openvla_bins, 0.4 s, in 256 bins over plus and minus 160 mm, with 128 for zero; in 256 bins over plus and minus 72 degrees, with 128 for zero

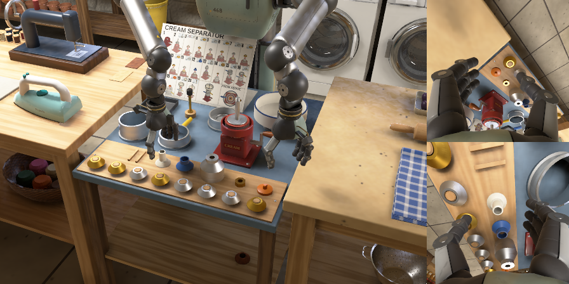R -174 8 1599, 3 78 62, 45 -57 69, 99, tips 0 -59 145, 23 57 147, 0 58 147, -23 57 147. L 200 49 1323, 1 81 58, -93 22 -29, 69, tips 0 44 145, 23 -43 147, 0 -43 147, -23 -43 147. Base. Camera 1010, -1 -82 -58

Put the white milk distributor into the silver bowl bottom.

128 137 136 128 128 128 165 128 136 128 128 119 128 128 120 128 128 119 128 128 128 128 128 128 128 142 128 128 128 128 128 128 128 128 128 128 128 128 128 128 128
